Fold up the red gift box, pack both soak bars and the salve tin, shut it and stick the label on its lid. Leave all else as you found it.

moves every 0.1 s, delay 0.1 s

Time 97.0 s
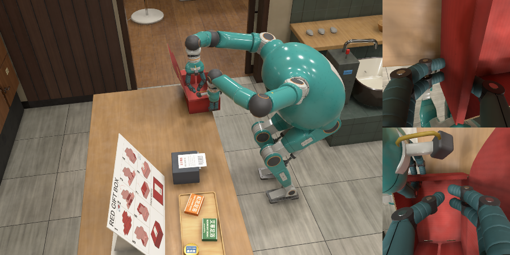C540 R493767638503599484401501483004t500490646i512510647m488511647e514740712 L511794636495595530485469594004t500513644i512492643m488491644e555733557

Rt500502499i500498499m500498499
R499501499t500508496i500493497m500494497
Rt500516492i500487494m500488494
R499502500t500522488i500482491m500483492 Lt500480489i500509497m500508497
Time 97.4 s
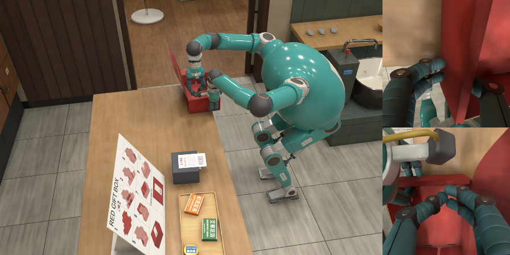C540 R493772638502599486401500484000t500494645i512505646m488506646e514742711 L511794636495595530485469594004t500513644i512492643m488491644e555733557

R500505498500501500500t500514492i500488494m500489495 Lt500483492i500507499m500506499
R500509496t500507497i500493497m500495498 Lt500485493i500505499m500504499
R500511497t500499500i500499500m500500501 Lt500487494i500504500m500503500
R500510499t500498500i500501500m500501501 Lt500488494i500503499m500502500
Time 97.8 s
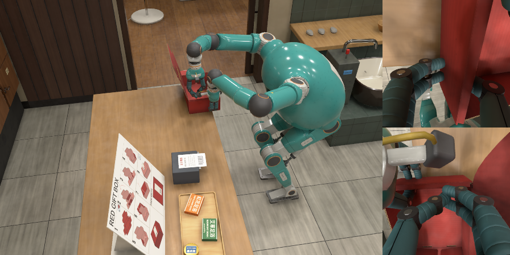C540 R493774637502599486401500485000t500498644i512502646m488503645e513743711 L511794636495595530485469594005t500513644i512491644m488491644e555733557

R500509500 Li500503500
R500512500 Lt500489495i500502500m500501500
R500511500501500499500
R500511500
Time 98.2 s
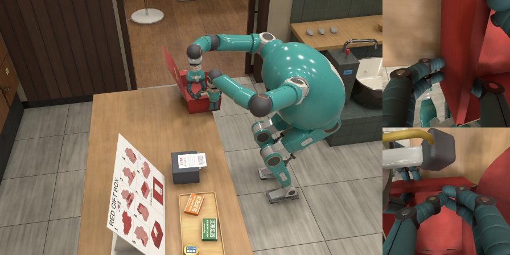C540 R493776637501599485401499485000t500495644i512502644m488504646e513744712 L511794636495595530485469594006t500513644i512490645m488490645e555733557

hold
hold
R501506501 Lt500490495m500502500
R501501501
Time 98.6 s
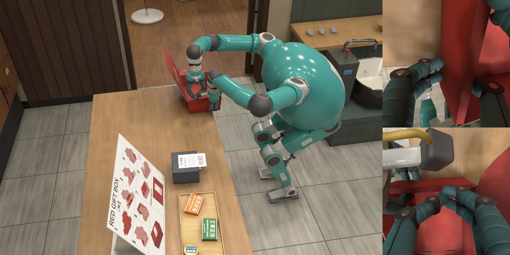C540 R492776637501599485401499485000t500495644i512502643m488504646e513744712 L511794636495595530485469594006t500513644i512490645m488489645e555733557

R500499501501499499500m500499500
R500499501
R500499501i500501501 L500502500499500500500
L500502500498500500500t500493497i500502500m500502500
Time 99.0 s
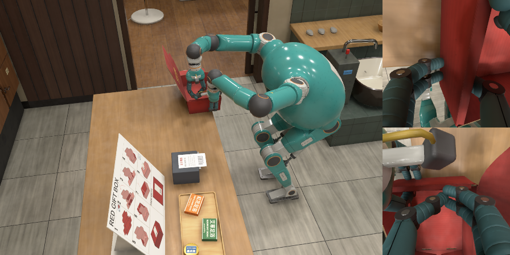C540 R493775637502599486401500484000t500495644i512503645m488504646e513744711 L511794636495595531485469594006t500513644i512490645m488489645e555733557

L499503501498500500500t500498499i500501500m500501500
L499503502498500499500t500501500i500499500m500499500
R499500500 L499502502498500499500t500503501i500498500m500498500
L500502503498500500500t500501500i500500499m500500499
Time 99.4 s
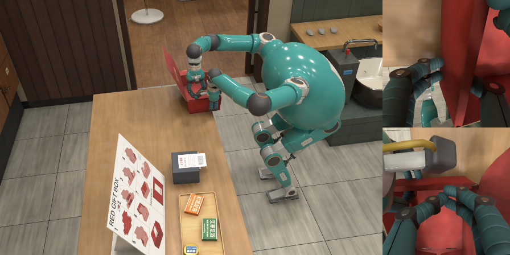C540 R493775637502599486401500484000t500495644i512504646m488504646e513744712 L511794636496596527485472595008t500513644i512488645m488488646e554733558

L500501503498500500500t500501500i500499500m500499500
Ri500499500 Lt500505500i500495500m500494500
L500501501499500500500t500507501i500492501m500492501
Lt500508501i500491501m500492501
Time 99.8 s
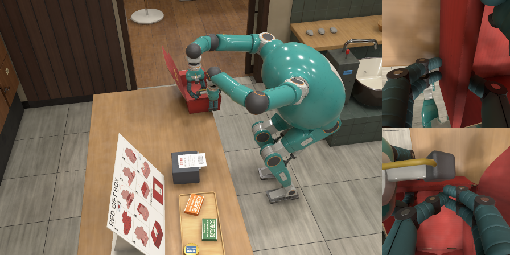C540 R493775637502599486401500484000t500495644i512504646m488504646e513744711 L511795637496597525485475596015t500517644i512486645m488485646e552732560

L500500500t500506501i500496501m500496501
hold
R500503500
R500505501
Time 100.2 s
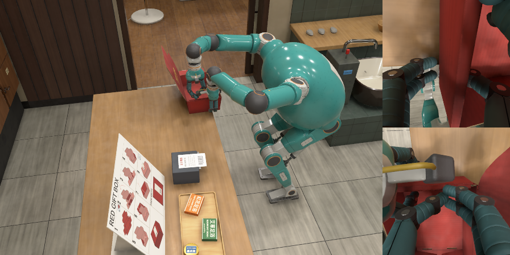C540 R493775637502599486401500484000t500495644i512503646m488504646e513744711 L511795638496597524485476596030t500526646i512479646m488478647e552732560

R500506501 Lt500499500
R500507501 Lt500498500
R501507500
R501507500 Lt500497499
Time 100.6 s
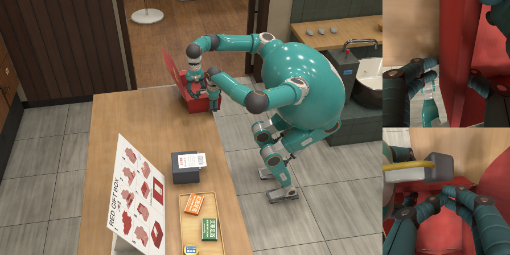C540 R492775637502599485401500484000t500495644i512503645m488504646e513744712 L511795638496597524485476596031t500526646i512479646m488478647e552732560

Lt500497499
Lt500497499
hold
Lt500497500
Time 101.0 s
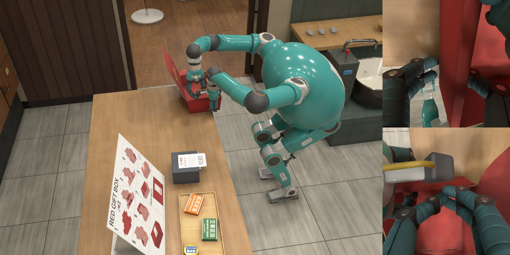C540 R492775637502599485401500484000t500495644i512503645m488504646e513744712 L511795638496597524485476596029t500525645i512479646m488478647e552732560

hold
L500499499
hold
hold
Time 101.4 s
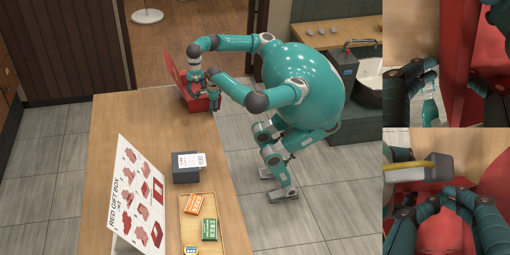C540 R492775637502599485401500484000t500495644i512503645m488504646e513744712 L511795638496597524485476596028t500523646i512479646m488478647e552732560

Lt500497499
hold
R500502503 L500497500
R500494508 L500492499
R500487515497500499500t500500499i500501501m500500499 L500490499
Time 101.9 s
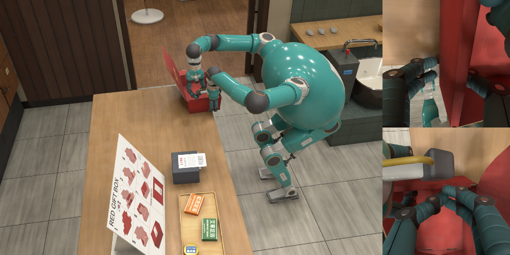C540 R492775638502599486401500484000t500495644i512503646m488504646e513744712 L511794637496597524485476596027t500523645i512479646m488478647e552732560

R501485522491500499500t500497501i500504501m500503500e495498534 L500493501m500501500
R500488526487500498500t500490502i500510501m500509501 L500497501
R501491527485500498500t500489501i500512500m500510501 Lt500499499
R501493526484500497500t500491501m500509501 Lm500502499
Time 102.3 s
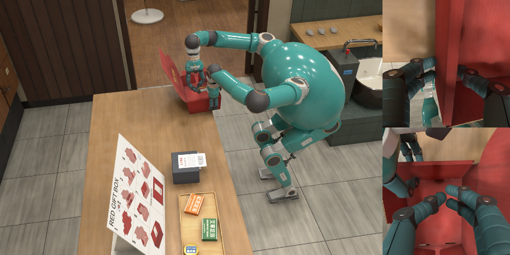C540 R492769647505596472401500484002t500489645i512509647m488508646e511744725 L511791637496597524485476596027t500522645i512478647m488478647e553731560

R502493526484500497500t500493500i500508500m500508500
R502493526485500498500t500494500i500507500m500507500 Lt500499500
R502493526485500498500t500494500i500506500m500507500 L499500500i500501500
R502493526484500498500t500494500i500507500m500507500 Lt500496499i500504499m500505499
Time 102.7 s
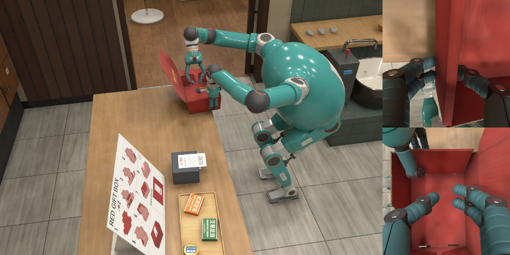C540 R493765658507587451401500485021t500480645i512519646m488518647e511752745 L511791637496597524485476596027t500523645i512478647m488478647e553731560

R501493526484500498500t500495500m500506500 Lt500491497i500507498m500508498
R501494526484500498500t500493500i500507500m500507500 Lt500490497i500508498m500508498
R501496525484500498500t500495500 L499499500t500493498
R501499524483500499500t500493500i500507500m500507500 L496499500498499503500t500496499i500503499m500504499
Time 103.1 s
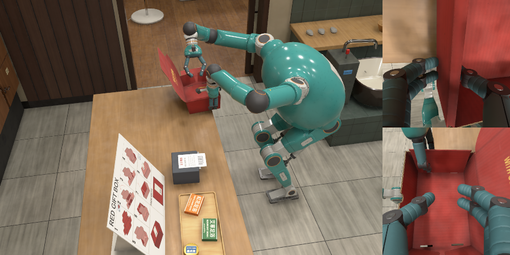C540 R493762669510572431401499485036t500473645i512526646m488525647e515761762 L510791637496597524485476596020t500519644i512482646m488482646e553731560

R500502524482499500500t500496500 L492499500496499508500t500498500i500501500m500502500
R500505524481500501500t500494500i500506500m500507500 L489500499495499512500t500499500m500501500
R500507523481500501500 L487500499495499513500t500499500i500499500m500501500e502492503
R500509523480500501500t500493500i500506500m500507500e528530527 L487499499495498513500t500499500m500501500
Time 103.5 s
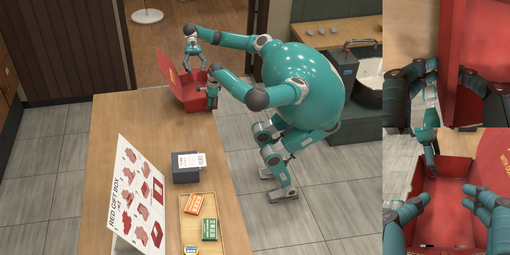C540 R493763679510551415401495486049t500467645i512532646m488532647e524772777 L506791637484597518486480597022t500520645i512482646m488481646e552729561

R500509523480500502500t500495500i500505500m500505500e528531522 L487499499495498513500t500500499m500501500
R499508522480500502500t500493500i500507500m500507500 L488500499495498512500t500500499m500501500
R500509521480500502500 L488501499495498512500
R499514519482501501500t500495500i500505500m500505500 L487501499494499513500t500499500
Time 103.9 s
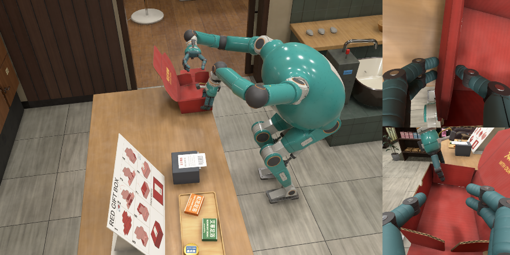C540 R492765689509524403401489488062t500460645i512538646m488539647e536786787 L500791636466593509487485598024t500522645i512481646m488480647e552726563

R500521513486501501500 L487500499494499513500i500499501m500501500
R501524505491500501500 L488500499495498513500
R501521498 L487500499495498512500t500499500
R501517494i500501500 L487501498494498512500m500502499
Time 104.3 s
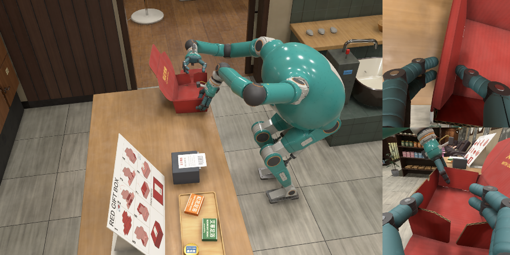C540 R492773694507506400401486492069t500456645i512542646m488542647e545801787 L495790635448586501487492599025t500522645i512480647m488479647e550726566

R501514493 L487501499494498513500
R501510495 L491500500496499510500
L496500500
hold
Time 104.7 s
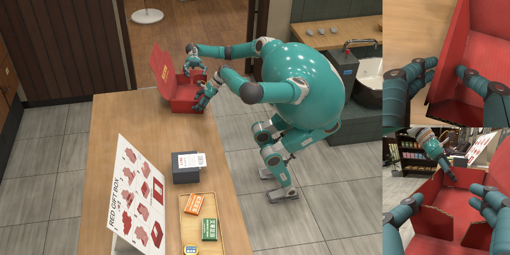C540 R492777692507506400401487492068t500458645i512542646m488543647e546804786 L490790635436577494487497599025t500522645i512480647m488479647e547726569

Rt500498500 L499501499500500500500
Rt500497500 Lm500501500
hold
R500507499
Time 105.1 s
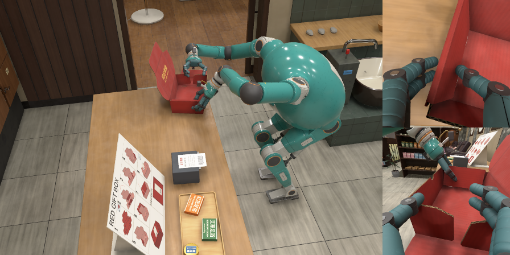C540 R492777692508506400401487492068t500458645i512542646m488543647e546804786 L490790634436577494487497599025t500522645i512480647m488479647e547726569

R500506499
R499499499t500496500
R498491499501502501500
R493490501501508501500 L499500500
R488493503500514501500t500500501
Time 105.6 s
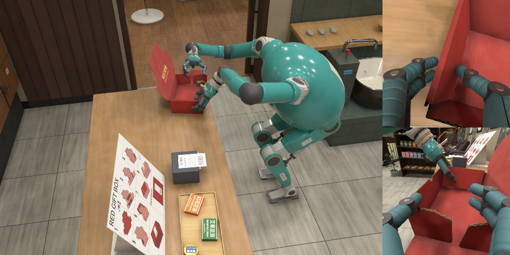C540 R491774692505507400401487494071t500455645i512542646m488543647e545803786 L490790634436577494487497599025t500522645i512480647m488479647e547726569

R487499504500516500500t500501500
R488501502500515500500t500502500
R492505499500510501500
R497510496e504501502
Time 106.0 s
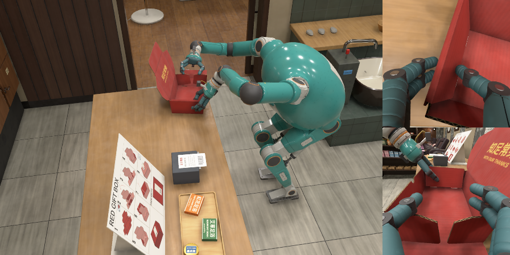C540 R486774692484507402402487515070t500456646i512542646m488543647e549801791 L490790634436577494487497599025t500522645i512480647m488479647e547726569

R500511495
R500511495
R500510497
Lm500502499
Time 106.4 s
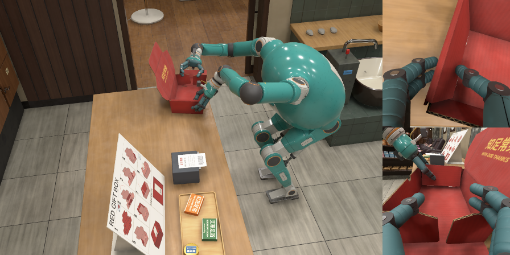C540 R485776691482506402402486517067t500459645i512542646m488543647e550802791 L490790634436577494487497599025t500522645i512480647m488479647e547726569

R501508499t500496500
hold
Rt500499500i500498500m500497500
R501509499t500503500i500497500
Rt500505500i500496500m500496500
R502509499t500505500i500496500m500496500
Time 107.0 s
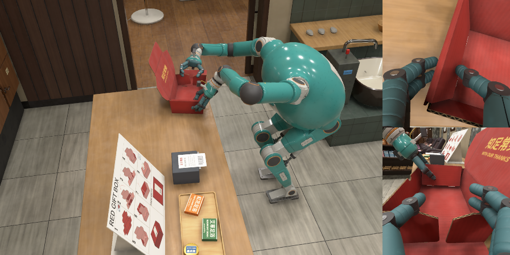C540 R485777691482507402402486517064t500461645i512541646m488542647e550801791 L490790634436577494487497599025t500522645i512480647m488479647e547726569

Ri500496500m500494500
Ri500496500m500494500
Rt500498500m500494500
Rt500497500m500496500
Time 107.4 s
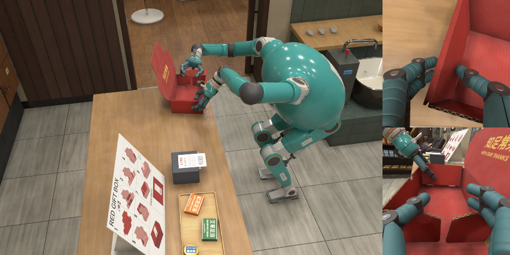C540 R485777691482507402403485517054t500467645i512537646m488539647e550802791 L490790634436577494487497599025t500522645i512480647m488479647e547726569

hold
Rt500496500m500498500
Ri500501500
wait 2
R501509499500499499500t500496500m500499500 L498501500500501500500
R501510499 L495500501500502500500
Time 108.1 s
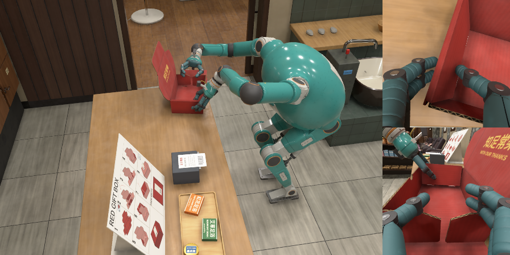C540 R485777691482507402403485517054t500466645i512536646m488538647e550802791 L490790634436577494487497599025t500522645i512480647m488479647e547726569

L492500501499503500500
L490500501499504500500
L489501501500505500500e502498499
L489500501500505500500e502498499
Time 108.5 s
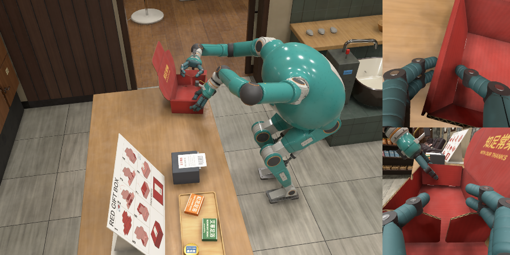C540 R485777691482506402403486517054t500466645i512536646m488538647e550802791 L487790635436577496491498600025t500522645i512480647m488479647e547727568

L489500502499505500500e499503499
L489501502499505500500e499503499
L489501501500505500500
L490500501500504500500
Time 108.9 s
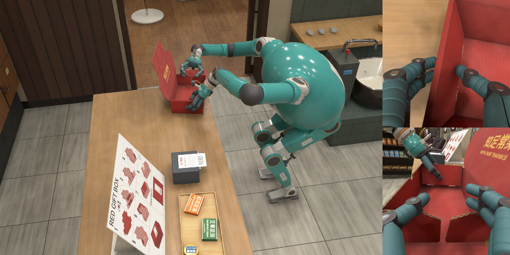C540 R485777691482507402403486517054t500466645i512536646m488538647e550802791 L483790635436577500499499600025t500522645i512480647m488479647e547727568

L489500501500504500500
L489501502499505500500
L489501501499505500500
L490501502500505500500
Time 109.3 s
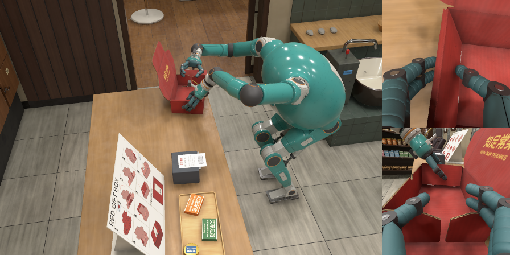C540 R485777691482507402403486517054t500466645i512536646m488538647e550802791 L479790636436577504505499600025t500522645i512480647m488479646e547728568

L493500501
Lm500501500
hold
hold
